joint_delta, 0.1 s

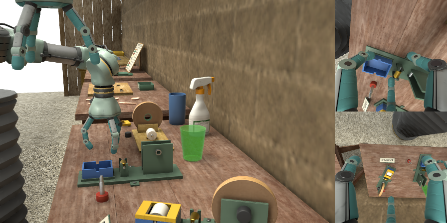R joints 116 24 -86 96 -109 127 121, 445 -79 374, 0 0 -100, 0 100 0, 142, tips 0 -82 147, 71 41 147, -71 41 147. L joints 69 60 -77 129 -139 113 109, 375 276 87, 0 1 -100, 20 98 1, 82, tips 0 49 146, 43 -24 147, -43 -24 147. Torso joints 426. Base. Camera 826 -623 420, -27 94 -23, 96 28 0

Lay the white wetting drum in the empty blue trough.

R500500500499500500499500 L518603491433558439250501t500500500i500500500m499500500 B500500500
